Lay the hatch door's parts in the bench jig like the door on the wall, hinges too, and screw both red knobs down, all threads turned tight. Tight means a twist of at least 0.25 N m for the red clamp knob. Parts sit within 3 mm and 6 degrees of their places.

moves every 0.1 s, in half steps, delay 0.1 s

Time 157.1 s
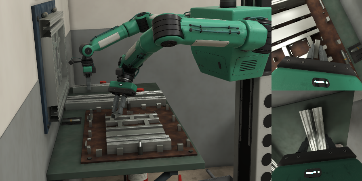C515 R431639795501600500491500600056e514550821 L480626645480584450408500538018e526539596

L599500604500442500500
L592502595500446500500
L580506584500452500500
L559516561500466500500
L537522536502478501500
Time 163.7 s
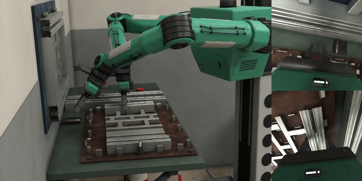C515 R484636686501600500491500600056e477546772 L436617629442581494491501600028e534537577

hold
hold
R503496499500500500500
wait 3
R501498498500500500510
R501498498500500500506
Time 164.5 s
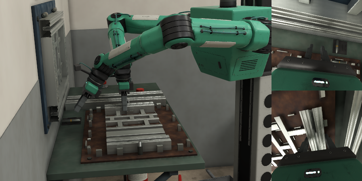C515 R484637686501600500491500600056e477546772 L436617629442581494491501600028e534537577

R503498499
hold
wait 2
R503488499 L502498508
R503462499 L498498531
R497440510 L492498563
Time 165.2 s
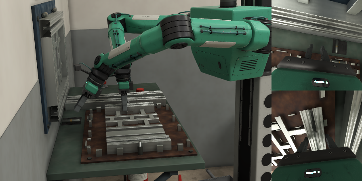C515 R484634686501600500491500600062e478545773 L435617631442581494491501600028e533537579

R487438537502502501500 L489498596
R475448564e530474570 L487510611
R461460591500504500500e544482585 L485536603
R457470602500504500503 L485556580
R459486599500504500500 L488554551
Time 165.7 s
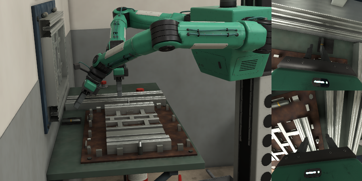C515 R477622701501600500493500600062e484540786 L431623654442581494491501600028e526542595

R466498580502504501506 L492534528
R478508557 L499516509
R487510534503502499500 L502502501
R495506516
hold
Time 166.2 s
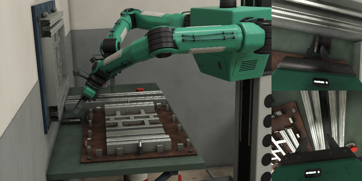C515 R470623717501600501496500600068e494543803 L429629659442581494491501600028e523549603

hold
hold
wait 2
R507518500499500502500 L488518497502502501500
R514540499e494510494 L473538495
R516554500e492516493 L470546496
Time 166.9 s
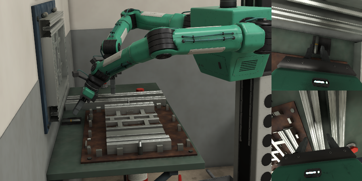C515 R471627717501600500496500600068e494544802 L427633659442581495491500600028e523553605

R514554499e490514489 L473536498
R510546499498500499500 L487520499
R505534499
R504518498
hold
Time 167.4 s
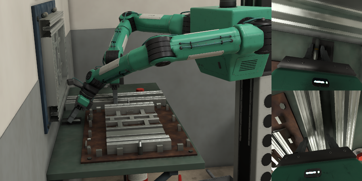C515 R473638717501600500496500600068e493547801 L423639659442581495491500600028e522558608

hold
L503498499499500502480
hold
L503498499500500500500
hold
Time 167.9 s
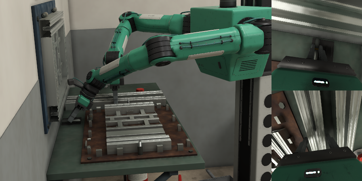C515 R473638717501600499496501600068e493547801 L423639659441581494492501600015e522557608

hold
hold
R502498501499500502478
hold
R503498499
hold
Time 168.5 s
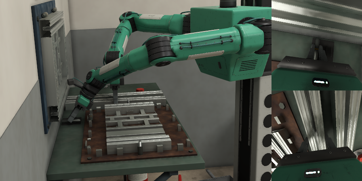C515 R473638717500600499496501600056e493547801 L423639659441581495491500600015e522558608

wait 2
L512484500
L522472495500496500500
L529458471502482501500
L533456441502464501500
L537454415502448501500
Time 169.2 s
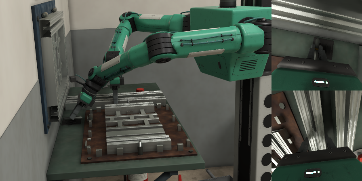C515 R473638717500600499496501600056e493547801 L426634657441581492486500599015e523553605

L541460401500440500500
L544474396501436498500
L544488396503434499500
L546498397502434501500
L549498396500434500500
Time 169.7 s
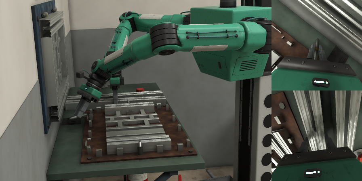C515 R473638717500600499496501600056e493547801 L436626633452581465439498579015e526545594

L550498397500436500500
L548498398501436503500
L544500400501436503500e510504476
L538502402500436500500
L529512410500440500500
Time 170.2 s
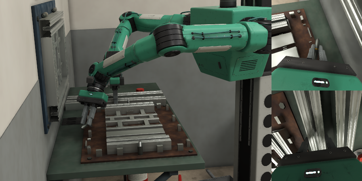C515 R473638717500600499496501600056e493547801 L449627604481581444404496528015e529545585

L520524421500448500500
L511526439499462502500
L506520459499474502500
L505510480
L503502495500496500500
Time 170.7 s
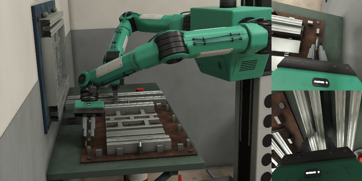C515 R473638717500600499496501600056e493547801 L452632589501581441400496493015e530551584

hold
hold
R503498499500500500500
L503502499
L503506499
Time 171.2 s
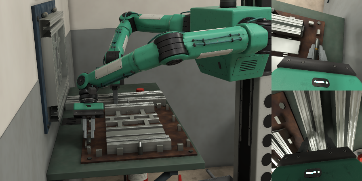C515 R473638717500600499496501600056e493547801 L452633588502581441400496491015e529552584

L503508499499500502500
L503508499
L503510499
L503508499
hold
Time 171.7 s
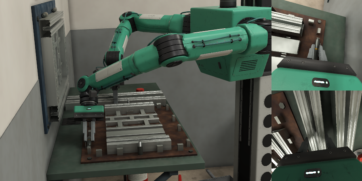C515 R473638717500600499496501600056e493547801 L453636588502580441401496491015e529554585

hold
R503494499 L501498498500500500510
R503478499 L501498498500500500506
R502458497
R512436484500492500500
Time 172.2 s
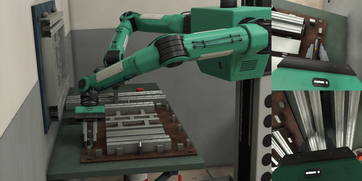C515 R473635717501600499496501600056e494546802 L453636588503580441401497490020e529554585

R529420468502482501500 L497496501
R541422448501472503500e481466470 L498484508
R544434431499464502500e468466448 L502470515501498503500
R532456424500460500500e458474437 L524462503504480505500
R514474419500458500500e454484425 L548462482509460505500
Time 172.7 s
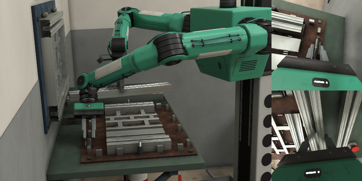C515 R481620706501600500473501596056e490541797 L453632591503581441401496489021e529552586

R498488417500458500500e455490419 L567456463510442506500
R490494417500460500500e460496420 L576454459512434507510
R481492419499460502500e465494418 L579448459512428507500
R479492419499460502500e469496420 L579448461513428506510
R473494421499460502500e472500418 L576450464513428506500
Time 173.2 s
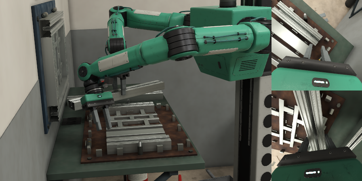C515 R478619683501600500436501577056e478538772 L472620581528587460425494434041e539545568

R468494418499460502500e475504417 L569454462512428507509
R461494418499462502500e480504418 L555468459511428509500
R456492418499462502500e483506420 L537480457508428510500
R456492418499460502500e486508415 L521492457507428511500
R461494418499460502500e490512417 L509496454504428512500
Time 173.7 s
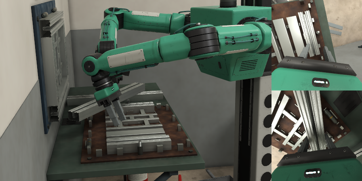C515 R469619664501600501414501551056e474538755 L483613572537592487475497403050e550543554

R464494420499460502500e493510414 L503498453502428513500
R469492420499462502500 L498498452499428513500
R475492422499462502500 L502498454498428515500
R481496423499462502500 L510500452496430514500
R487504429499464502500 L519500453494430513500
